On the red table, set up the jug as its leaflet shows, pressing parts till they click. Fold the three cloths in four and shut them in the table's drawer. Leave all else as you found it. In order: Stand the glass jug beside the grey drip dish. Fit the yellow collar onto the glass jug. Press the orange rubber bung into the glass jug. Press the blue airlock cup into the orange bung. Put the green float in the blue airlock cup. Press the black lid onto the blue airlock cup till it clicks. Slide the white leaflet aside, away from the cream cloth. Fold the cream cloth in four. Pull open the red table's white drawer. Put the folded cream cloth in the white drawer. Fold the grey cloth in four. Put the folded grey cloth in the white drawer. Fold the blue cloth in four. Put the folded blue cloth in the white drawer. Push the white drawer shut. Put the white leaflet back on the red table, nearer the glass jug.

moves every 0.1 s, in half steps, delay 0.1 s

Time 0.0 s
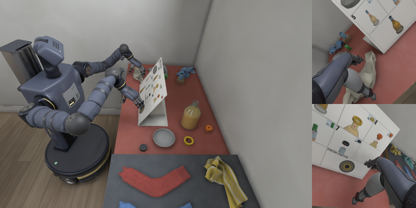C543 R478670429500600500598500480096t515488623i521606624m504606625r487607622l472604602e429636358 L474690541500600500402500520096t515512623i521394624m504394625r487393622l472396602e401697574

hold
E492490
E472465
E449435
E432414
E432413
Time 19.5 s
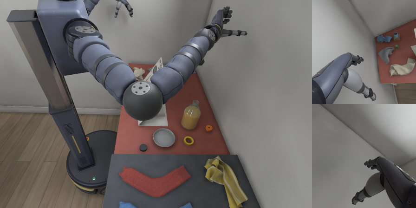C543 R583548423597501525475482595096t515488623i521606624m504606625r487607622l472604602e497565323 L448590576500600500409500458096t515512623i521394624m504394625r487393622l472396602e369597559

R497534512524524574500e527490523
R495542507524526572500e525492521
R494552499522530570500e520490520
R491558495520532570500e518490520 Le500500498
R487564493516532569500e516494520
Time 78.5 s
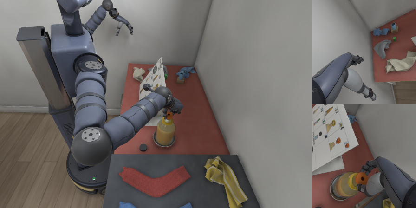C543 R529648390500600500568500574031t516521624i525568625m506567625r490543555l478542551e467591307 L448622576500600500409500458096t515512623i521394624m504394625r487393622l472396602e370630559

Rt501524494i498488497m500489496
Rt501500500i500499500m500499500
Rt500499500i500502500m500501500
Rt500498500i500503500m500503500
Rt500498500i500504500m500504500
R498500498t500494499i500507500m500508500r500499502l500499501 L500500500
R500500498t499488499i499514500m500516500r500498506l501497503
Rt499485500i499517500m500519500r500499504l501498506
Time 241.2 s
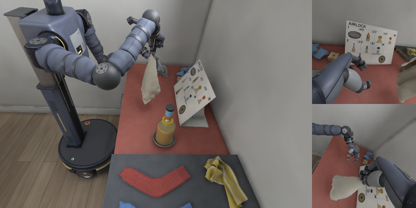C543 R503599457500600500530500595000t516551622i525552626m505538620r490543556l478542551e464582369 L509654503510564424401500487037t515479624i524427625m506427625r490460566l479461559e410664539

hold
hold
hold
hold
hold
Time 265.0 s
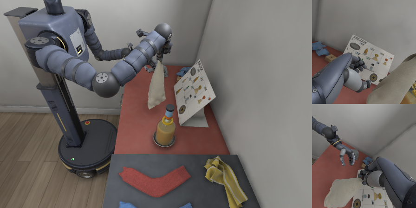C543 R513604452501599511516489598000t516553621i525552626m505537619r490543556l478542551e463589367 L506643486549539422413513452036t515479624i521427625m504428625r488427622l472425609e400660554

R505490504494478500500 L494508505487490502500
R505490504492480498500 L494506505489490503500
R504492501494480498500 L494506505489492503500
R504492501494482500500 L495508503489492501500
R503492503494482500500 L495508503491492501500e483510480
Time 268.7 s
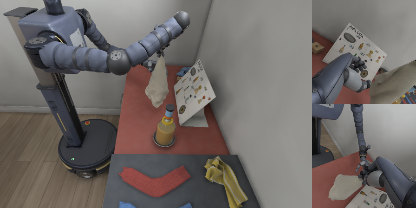C543 R514598453500600501450499587000t516555621i525550625m505537619r490543556l478542551e471579390 L514647484531520407405500469036t515479624i521427625m504428625r488427622l472425609e411650567

R498498499500488500500 L513502498498512499500
R498498499500490500500 L511502497499512498500
R496500499500490500500 L511500497499510498500
R498500499500492500500 L509500499498508499500
R498498499500494500500 L507500498500506500500
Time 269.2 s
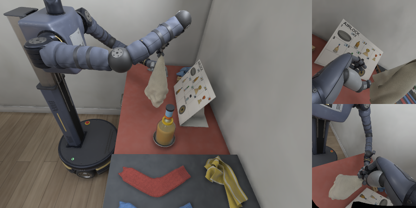C543 R513598452500600500441500581000t516555621i525549625m505537619r490543556l478542551e472579393 L517647484521518404402501479036t515479624i521427625m504428625r488427622l472425609e421640574

L504500499500504500500
hold
hold
hold
hold
hold
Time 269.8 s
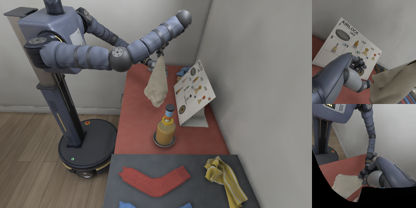C543 R513598452500600500439500580000t516555621i525549625m505537619r490543556l478542551e472578394 L518647483518518403402500482036t515479624i521427625m504428625r488427622l472425609e424636576

hold
L500500500e505492506
Le508488509
hold
Le505490506
hold
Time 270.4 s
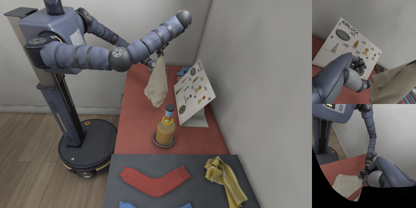C543 R513598452500600500439500580000t516555621i525549625m505537619r490543556l478542551e472578394 L518647483518518403402500482036t515479624i521427625m504428625r488427622l472425609e425635577

hold
Le506490506
R500500500 Lt500497500i500503500m500504500r500503500l500503500
L496498499500496500500t500495500i500505500m500505500r500505500l500505500
L490500497500492500500
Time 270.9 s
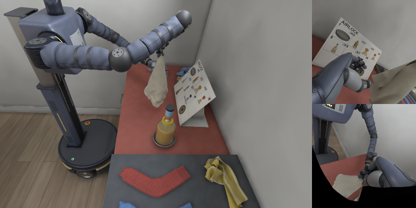C543 R513598452500600500439500580000t516555621i525549625m505537619r490543556l478542551e472579394 L518647483518518403402500482033t515477624i521429625m504430626r488429622l472427609e427632578

L487500496500488500500t500496499i500502499
L485498495500486500500t500499500i500501500
L483500495500486500500t500496499i500502500m500501499
L483500495500484500500t500492498i500504499m500503499e470534482
L483500495500482500500t500501500i500500501m500499500
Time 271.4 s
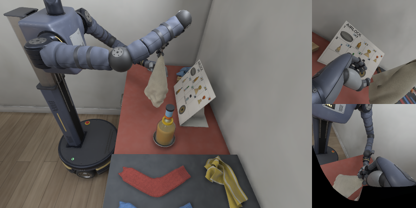C543 R513598452500600500439500580000t516555621i525549625m505537619r490543556l478542551e472578394 L515647482529518406405500470023t515472624i521433625m504433625r488432621l472430609e420640575

L481498494498482499500i500499501m500499501
L480500492498482499500i500498501
L480500490500480500500
L480500490500480500500
L483500488500480500500
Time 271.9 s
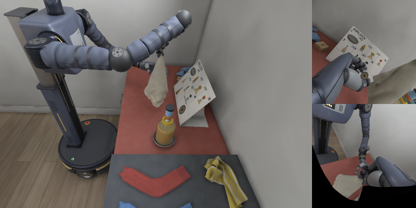C543 R513598452500600500439500580000t516555621i525549625m505537619r490543556l478542551e472579394 L510647481546518413411500454026t515473624i521433626m504433626r488432621l472430609e411650568

L483502487500480500500
L483502487500480500500
L483502487498480499500
L485500487498480499500e473528446
L486502485500482500500e476522449
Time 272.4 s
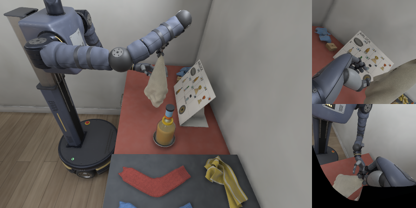C543 R513598452500600500439500580000t516555621i525549625m505537619r490543556l478542551e472579394 L506648478561517423422500438026t515473624i521433626m504433626r488432621l472430609e402660554

L488504484500482500500e476520447
L490502486500484500500
L489502488500486500500
L491502489500488500500
L492502491500488500500
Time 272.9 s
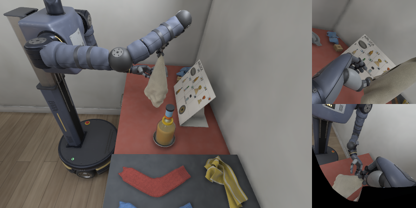C543 R513598452500600500439500580000t516555621i525549625m505537619r490543556l478542551e472578394 L504648475572518433432500427026t515473624i521433626m504433626r488432621l472430609e396665541

L495500494
hold
hold
hold
L501500496
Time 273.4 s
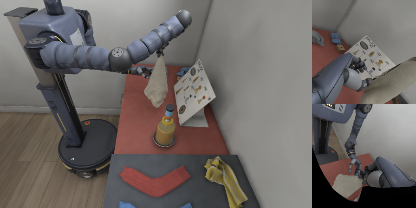C543 R513598452500600500439500580000t516555621i525549625m505537619r490543556l478542551e472578394 L503648474575518436435500424026t515473624i521433626m504433626r488432621l472430609e394667536

L502500492
L503500490
L505500491
L505500489e511500497
L505500489e518498503
